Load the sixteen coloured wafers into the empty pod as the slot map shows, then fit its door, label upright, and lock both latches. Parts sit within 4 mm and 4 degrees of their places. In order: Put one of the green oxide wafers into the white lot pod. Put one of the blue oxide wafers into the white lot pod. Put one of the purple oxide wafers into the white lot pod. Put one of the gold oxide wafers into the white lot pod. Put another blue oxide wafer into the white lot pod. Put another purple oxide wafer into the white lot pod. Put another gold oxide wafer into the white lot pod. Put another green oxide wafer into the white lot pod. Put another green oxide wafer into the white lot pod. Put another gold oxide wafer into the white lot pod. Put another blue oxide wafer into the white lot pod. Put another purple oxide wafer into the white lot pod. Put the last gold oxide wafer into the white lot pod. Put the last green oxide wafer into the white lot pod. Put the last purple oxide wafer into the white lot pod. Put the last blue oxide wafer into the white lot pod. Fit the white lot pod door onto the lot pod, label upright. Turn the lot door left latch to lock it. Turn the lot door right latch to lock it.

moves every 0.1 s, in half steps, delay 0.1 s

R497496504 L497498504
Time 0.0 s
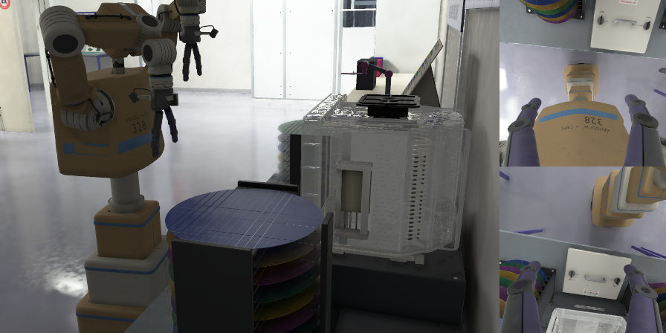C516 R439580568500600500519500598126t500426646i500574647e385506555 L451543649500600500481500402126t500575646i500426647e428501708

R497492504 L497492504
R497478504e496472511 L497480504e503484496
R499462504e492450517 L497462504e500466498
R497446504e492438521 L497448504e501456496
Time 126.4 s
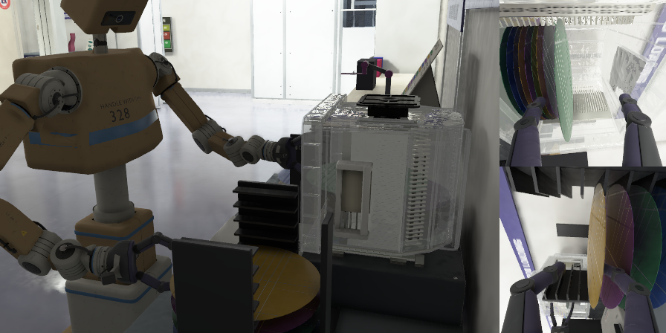C516 R459620478599500488500600500054t500464646i500535647e349581490 L542592574576493436495400505126t500571648i500428648e459598668

Rt500501500i500500501 Li500499499
Rt500507503i500501502
Rt500531504i500488507 Lt500499500
Rt500551497i500481508
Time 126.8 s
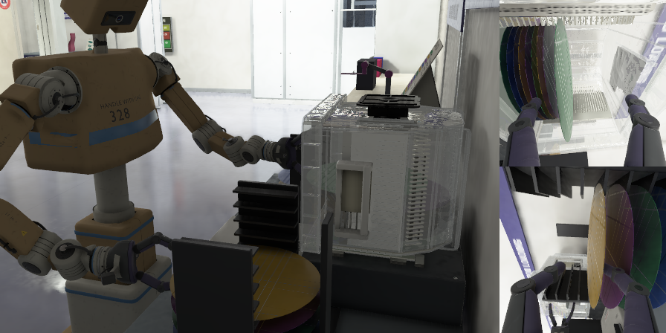C516 R459620478599500488500600500050t500469648i500535648e349581490 L542592574576493436495400505126t500576646i500426647e459598668

Rt500563483i500475506
Rt500547481i500481502
hold
Rt500524483
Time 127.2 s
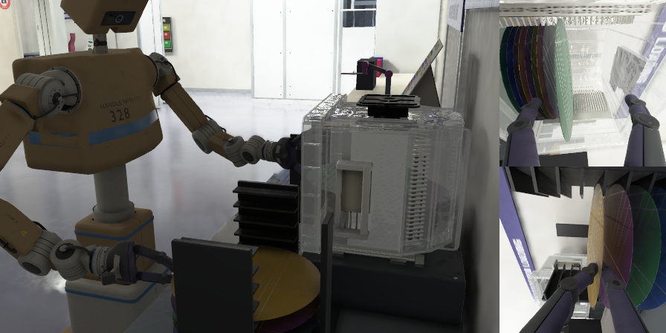C516 R459619478599500488500600500000t500521644i500533658e349581490 L542592574576493436495400505126t500574646i500426646e459598668

Rt500523483i500472497
Rt500524482i500469496 L496496501
Rt500525480i500466495 L476494497498500500500
Rt500527478i500463494 L455494491496500497500
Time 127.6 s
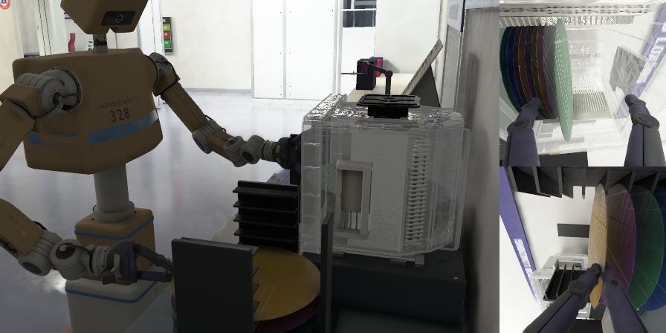C516 R459619478599499488501600500000t500521644i500533658e349581490 L540592574576492436495400505126t500574646i500426646e459599668

R497500504502500502500t500529476i500461493 L431492486495502493500
Rt500531473i500458492 L426488483494502491500
Rt500533471i500455490 L435486487491502492500e482512496
R497500504t500534469i500453489 L453480492491502492500e492504498
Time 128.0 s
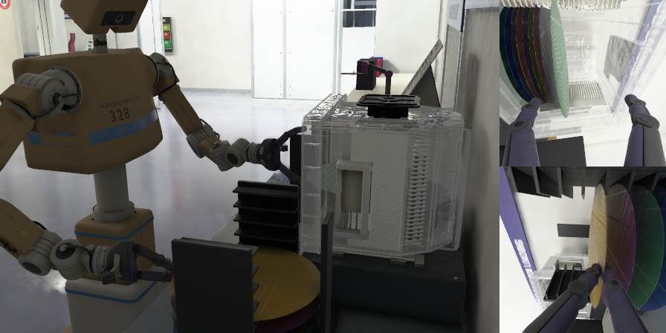C516 R459619478599499488501600500000t500522644i500533658e349581490 L527590570575487435490401509126t500574646i500426646e453603668

R489492504498498498500t500535468i500450488 L473472501490502490500
R480482506499498494500t500535467 L485468505490502488500
R468478508499496494500t500534466i500444485 L495468505490502488500
R457480510499494496500i500440483 L505474503492502490500
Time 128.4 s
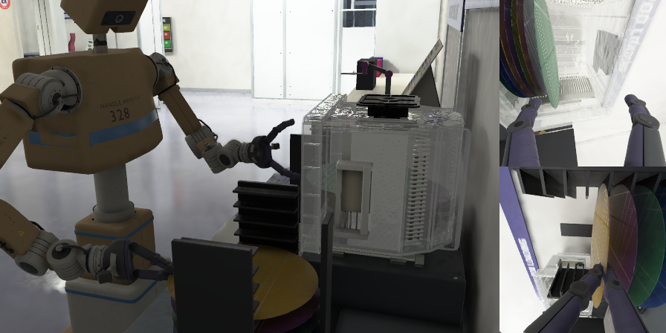C516 R455617478599496489504600500000t500525642i500536658e347579490 L524585570573477435483403515126t500574646i500426646e453603668

R445486511499492496500t500534465i500437481 L523482497
R436492511501490496500t500535464i500434479 L541492490
R423494509500484498500t500535463i500433478 L554496485
R413496507498478498500i500432477 L559498483
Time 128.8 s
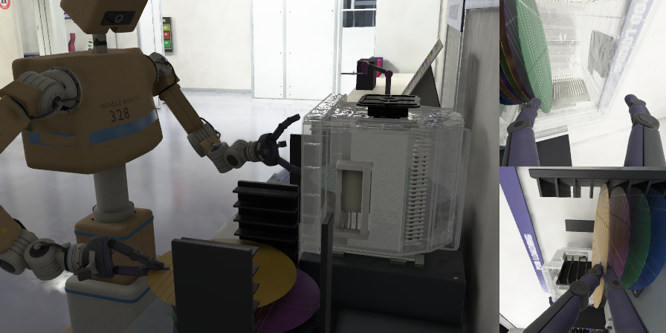C516 R443615480600496496504600501000t500525642i500536658e342573488 L531583568572474436481403517126t500574646i500426646e457599664

R407496507498470498500t500535462 L550496486
R410496510501464496500t500536461 L534496493
R419496516501460496500 L516496499
R429496526498460498500t500536460 Lt500495500i500507500
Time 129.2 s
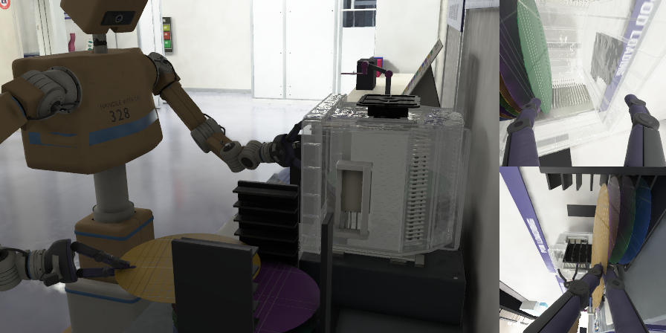C516 R425615482598495520505600502000t500525642i500536658e338569488 L539583565572474436481403518126t500574646i500426646e460595659

R442496543498458498500 L487502512504502503500t500488500i500513500
R455496558500458498500 L473508523505502505500t500488500i500512500
R476492577500460498500t500536459 L455516540509504508500t500490500i500496500
R493486593500460498500 L439522551512506513500t500493500
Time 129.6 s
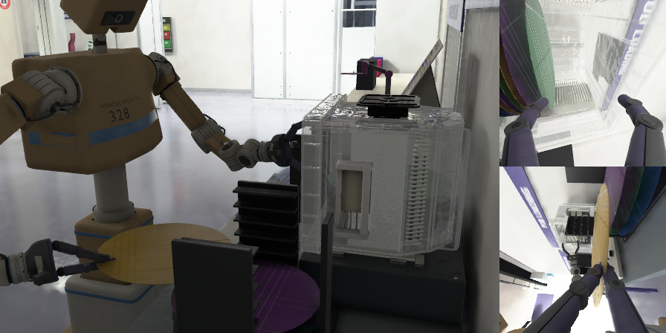C516 R415615493589496546504600503000t500525642i500536658e338570489 L534585569572479434484402514107t500561646i500437647e459598666

R516474601501466496500 L429528559513508515500t500495500
R531466606500472498500 L421532567515508515500t500495500
R545460601500478500500 L426534573514508513500t500494500
R554456597498482500500 L431536578510508510500t500494500
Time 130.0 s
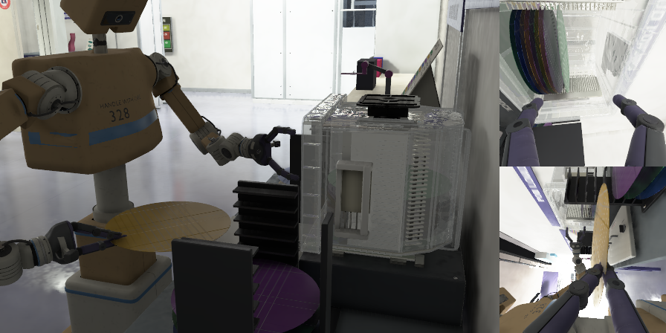C516 R422609516577494564504600504000t500524642i500536658e344560483 L518593584569495428497400503107t500552646i500429647e454604686

R563452589498488500500 L440538584507508507500
R570450584498490500500 L449538590505508505500
R577448581 L456540595504508503500t500499500
R580450576 L464540597500508500500t500499500
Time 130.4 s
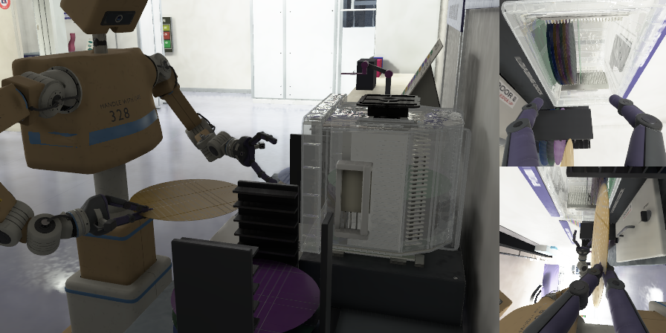C516 R434601531573494568504600504000t500524642i500536658e347556481 L509600599566500425500400500104t500550646i500429647e448603706

R585450571500502500500 L467542599500508500500t500498500
R588452567500504500500 L471542600t500503501i500511503
R593458562498510500500e529578518 L475540601498504498500t500505500i500504500
R596464561498516500500 L479538602498500498500t500498499i500510499
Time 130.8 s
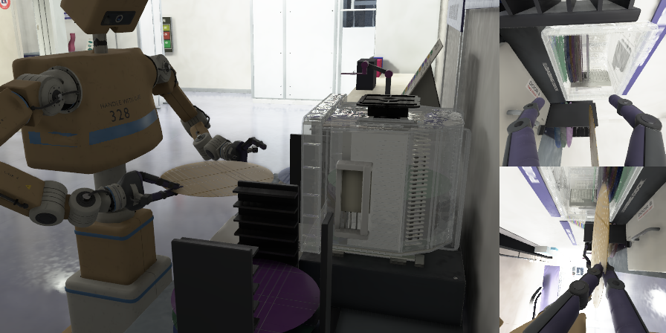C516 R453592544575494566504600504000t500524642i500536658e352567483 L503609619563500422500400500100t500551647i500435648e441595725

R600472557500524500500 L486538605t500496499i500507498
R600480557500530500500 L493536605500494500500t500495500i500509499
R594488550498536500500 L499532604498490500500t500497500i500511500
R585492544498540500500e568596575 L503532605498486500500t500497500i500512500
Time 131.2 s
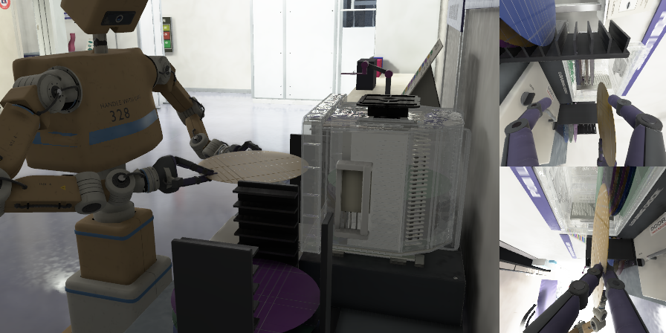C516 R473589555587494550505600503000t500524642i500535658e363588492 L501617640566500425500400500085t500547646i500445647e435587736

R576494538500542500500e566590587 L507530606500484498500t500497500i500512500
R570496535500542500500 L509530604500484498500t500496500i500512500
R569498531500540500500 L512528600500484498500t500495500i500512500
R570500525500536500500 L517526597498482500500t500494500i500505500
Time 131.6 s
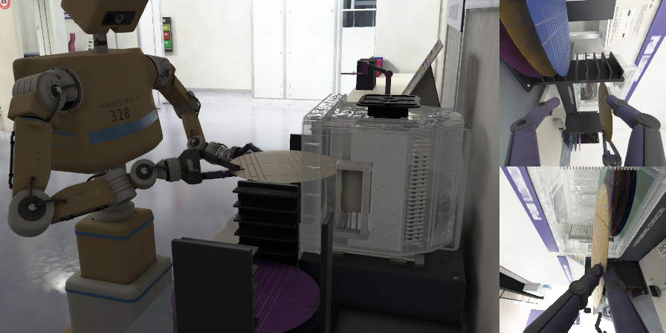C516 R489589561597494524506600501000t500524642i500536658e376605512 L503623661573500432500400500065t500542646i500460647e431582741

R576502516500532500500 L524522593498480500500t500496500i500505500
R580500506500528500500 L532518582500480500500t500496500
R581496494500520500500 L541512570500480500500t500492499i500513498
R572496486 L546506556500480500500t500483497i500525494
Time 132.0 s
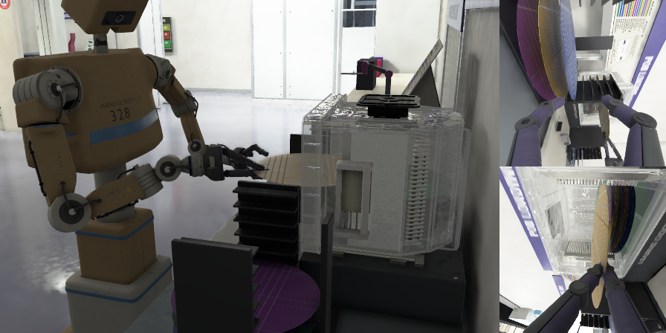C516 R507590562600495505505600500000t500524642i500536658e389610529 L511628681582500442500400500047t500533646i500470646e429582741

R561494482 L540502543500484498500t500500501i500498500
R544494483500502498500 L530500531500488498500t500506501
R524494491 L516498520500492500500
R507494497 Lt500503500
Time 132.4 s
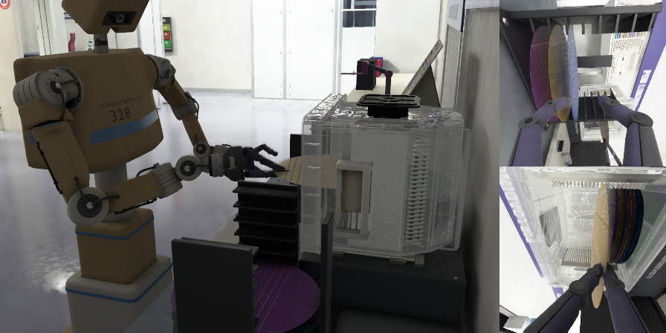C516 R515590559600495503505600500000t500524642i500535658e397608530 L517629686586500448500400500051t500535646i500467646e429584740

hold
hold
hold
hold
R496498497 L497496495
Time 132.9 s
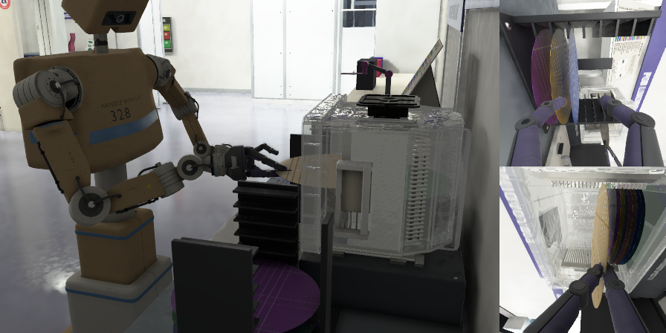C516 R515589559600495503505600500000t500524642i500536658e397608530 L517629687586500449500400500054t500536646i500465646e429584740

R495498495 L497496493
hold
hold
hold
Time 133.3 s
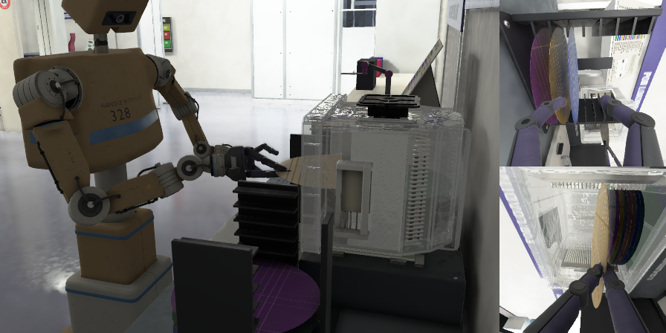C516 R515590558600495503505600500000t500524642i500536658e397608530 L517628686586500449500400500054t500536646i500465646e429584740

R501496496 L510498492
R505496495 L522498482
R512498492 L533496476
R516498491 L538494475
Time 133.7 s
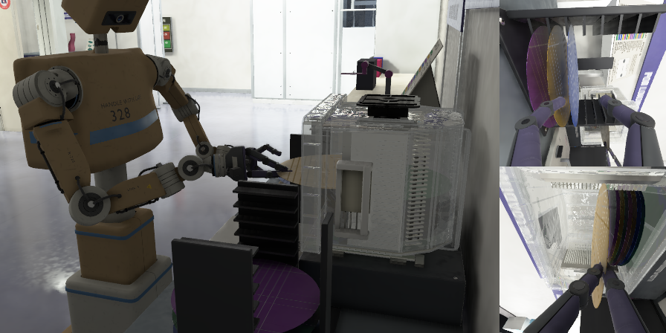C516 R517590558600495503505600500000t500524642i500536658e398607530 L521629683586500449500400500054t500536646i500465646e431586738

R518496490 L538496475
R522494490 L531496478
R531496488 L517496485
R540496484
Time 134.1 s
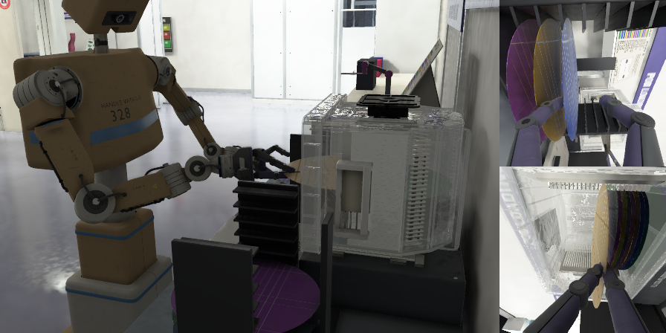C516 R522590556600495503505600500000t500524642i500536658e402605530 L528628679586499449500400501053t500536646i500465646e434588735

R547498481
R549498481
R542498482
R531498486
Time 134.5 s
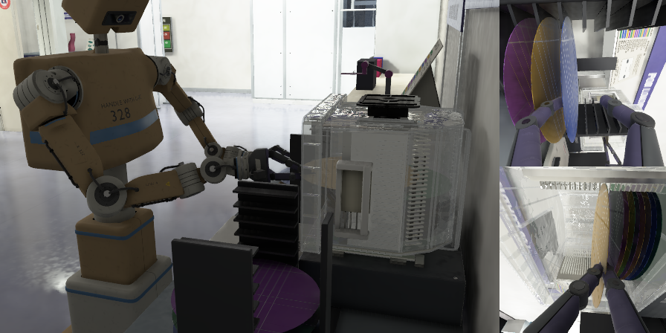C516 R533590552600494503506600500000t500524642i500536658e409601531 L528629679586500449500400500053t500536646i500466646e435588735

hold
R503496496
R496496497500500498500
Li500498501
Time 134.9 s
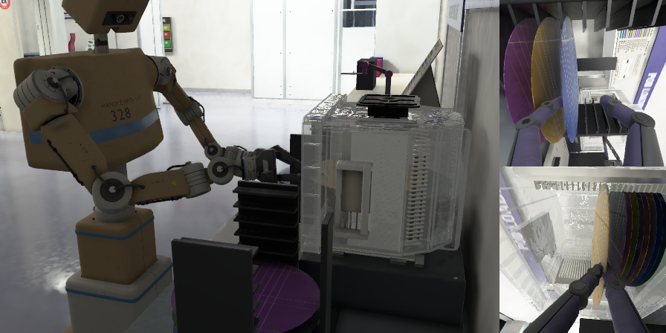C516 R535590551600495503505600500000t500524642i500536658e411599531 L528628679586500449500400500053t500536646i500466646e434588735

hold
R496496499500500500500t500510493i500481499
Rt500496502i500490500 Li500499500
Rt500464513i500510498
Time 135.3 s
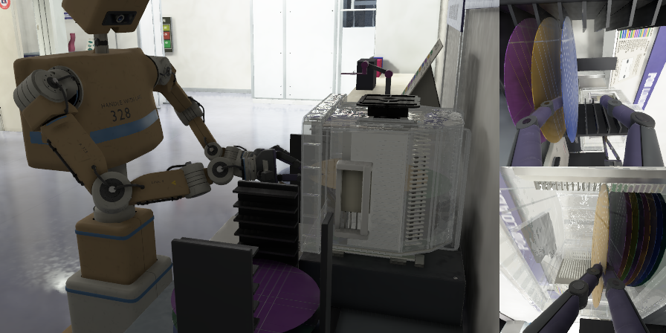C516 R535590552600495504505600500000t500522644i500535658e411599531 L528629679586500449500400500054t500536646i500465647e434588735

Rt500433512i500532493
R498498500t500417501i500535491
Rt500442493
Ri500516493 Li500499499
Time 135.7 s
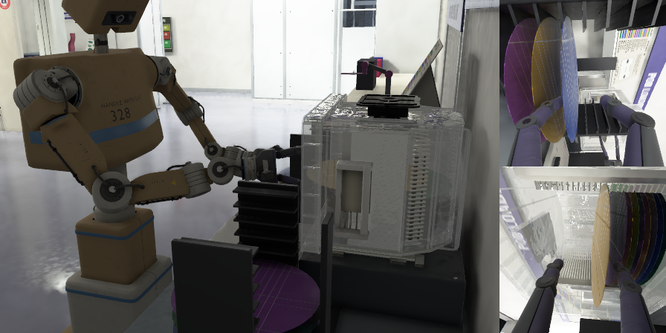C516 R535590552600494504506600500108t500440652i500565651e411599531 L528629679586500449500400500054t500536646i500465647e434588735

Rt500486494
hold
Lt500499500i500499500
Lt500493503i500503502
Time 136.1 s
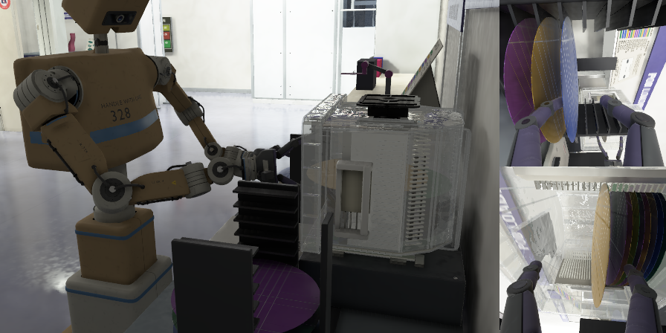C516 R535590552600494504506600500126t500426646i500574647e411599531 L528628679586500449500400500053t500535646i500466646e434588735

Lt500469503i500509506
Lt500449497i500519509
Lt500437483i500523506
Li500518503
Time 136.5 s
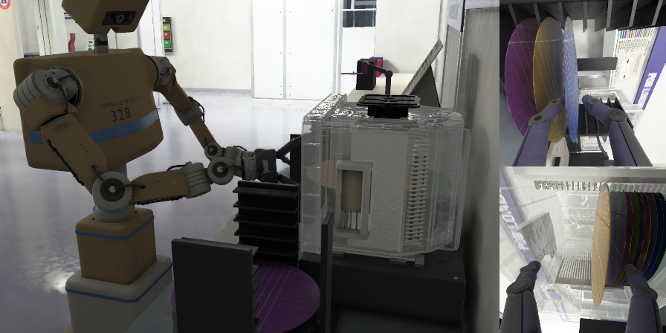C516 R535590552600494504506600500126t500426646i500574647e411599531 L528629679586500449500400500000t500488647i500475656e434588735

Lt500475486
Lt500478485i500522498
Li500524498
Lt500476483i500525497
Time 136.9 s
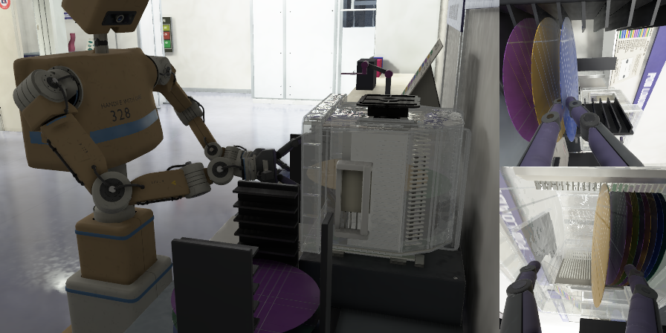C516 R535590552600494504506600500126t500426646i500574647e411599531 L528628679586499449499400501000t500480645i500467658e435588735

R496496501 Lt500476482i500531496
R484494517501500496500 Lt500474480i500530496
R468492534501498494500 Lt500473478i500536494
R457490552500498492500e482516510 Lt500471476i500538493
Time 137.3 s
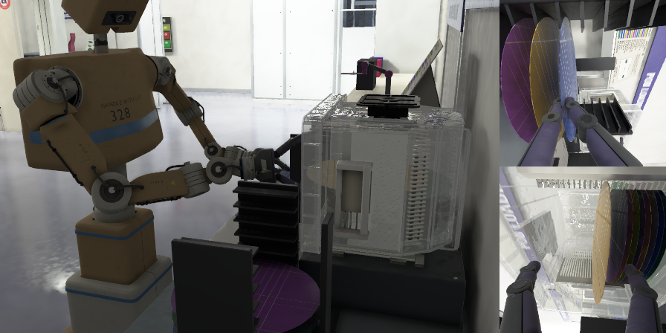C516 R532589555600493504507600500126t500426646i500574647e410601532 L528628679586499449499400501000t500479644i500467658e434588735

R451488559500498490500e481516514 Lt500469473i500541492
R457484550500498488500 Lt500467471i500544491
R466480534501498486500 L496500501t500467470i500546489
R478474516501498484500e498502500 L489492504500500498500t500466469i500549488
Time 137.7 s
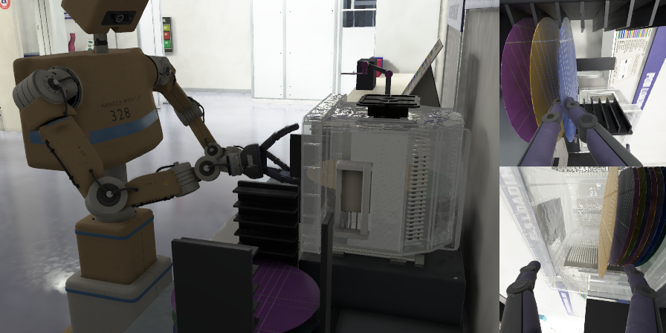C516 R524587565599485505515599501126t500426646i500574647e406604534 L528628679586499449499400501000t500478644i500467658e434588735

R487468505501498484500e507494487 L480482508499502496500i500552487
R493468496501498486500e511490486 L469476512497504493500t500466468i500554485
R499474494502498488500 L462478517497506495500t500466468i500558483
R518482490502498492500 L452484525499508496500t500466467i500561482
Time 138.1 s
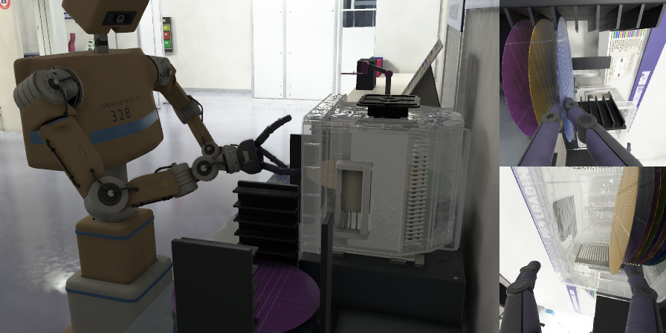C516 R523581566597475507525597502126t500426646i500574647e407603532 L522625682584496446497400502000t500477643i500465658e432586738

R538490483 L443490531498510498500t500466466i500563480
R553496478 L435494540498516498500t500466465
R558498477 L427496548498522498500t500465464i500564479
R549496480 L422498551498530498500
